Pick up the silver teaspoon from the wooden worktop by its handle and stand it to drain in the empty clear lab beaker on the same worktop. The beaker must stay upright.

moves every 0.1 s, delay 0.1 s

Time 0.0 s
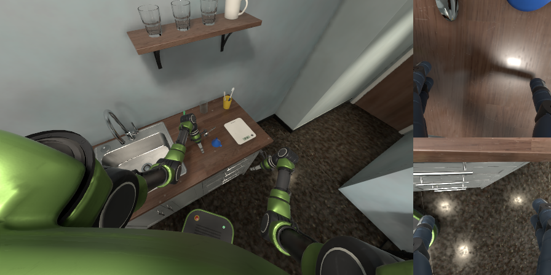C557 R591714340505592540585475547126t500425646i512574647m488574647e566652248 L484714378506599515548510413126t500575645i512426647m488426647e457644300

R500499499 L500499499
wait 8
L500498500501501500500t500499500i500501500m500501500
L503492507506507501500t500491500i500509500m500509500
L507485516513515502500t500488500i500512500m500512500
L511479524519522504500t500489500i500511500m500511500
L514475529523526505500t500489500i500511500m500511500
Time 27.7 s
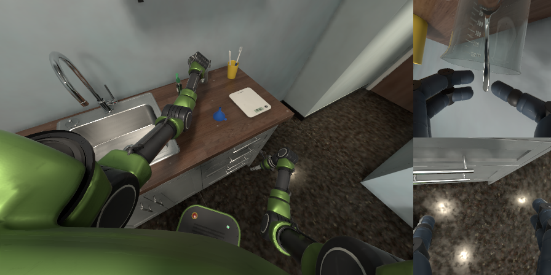C557 R590714340505592540585475547126t500425646i512574647m488574647e566652248 L494620475536548580407510535020t500520629i512482630m488482631e470602340

L496490490t500503500i500496500m500496500
L493483482t500509500i500490500m500491500
L490475474t500503500i500496500m500496500
L487467466t500512505i500489505m500488505
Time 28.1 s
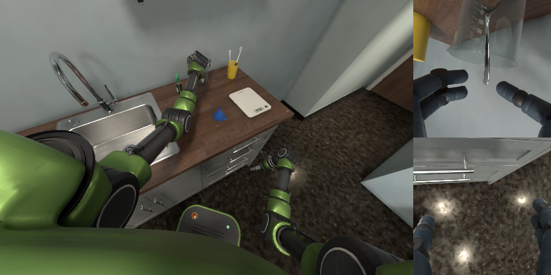C557 R590714340505592540585475547126t500425646i512574647m488574647e566652248 L493617471536548580407510535037t500528630i512474631m488474631e470605338

L484462460t500510507i500490507m500491506
L483461458m500492506
L484463460i500496503m500496503
L487470467
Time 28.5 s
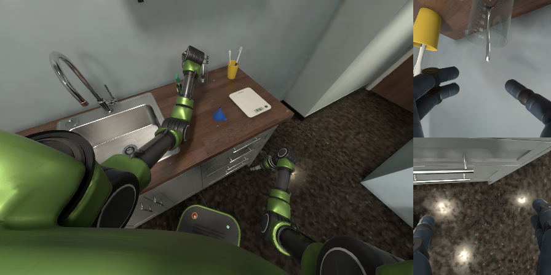C557 R590714340505592540585475547126t500425646i512574647m488574647e566652248 L488605459536548580407510535058t500538636i512463637m488463637e468614333

L490478476500500500500t500500501
L494486486
hold
hold
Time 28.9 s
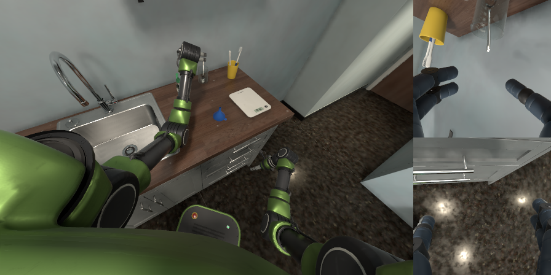C557 R590714340505592540585475547126t500425646i512574647m488574647e566652248 L485599452536548580407510535059t500539637i512462638m488462638e466618331

hold
hold
hold
hold
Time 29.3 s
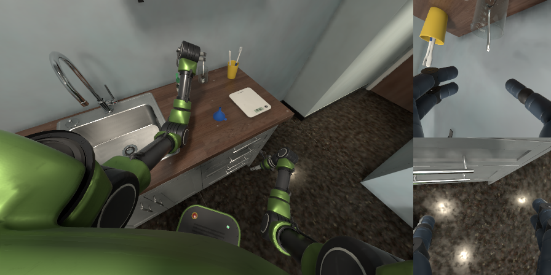C557 R590714340505592540585475547126t500425646i512574647m488574647e566652248 L485598452536548580407510535059t500539637i512462638m488462638e466618331

hold
hold
hold
hold
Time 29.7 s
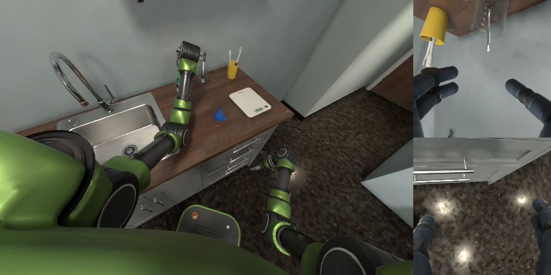C557 R590714340505592540585475547126t500425646i512574647m488574647e566652248 L485598452536548580407510535059t500539637i512462638m488462638e466618331

done
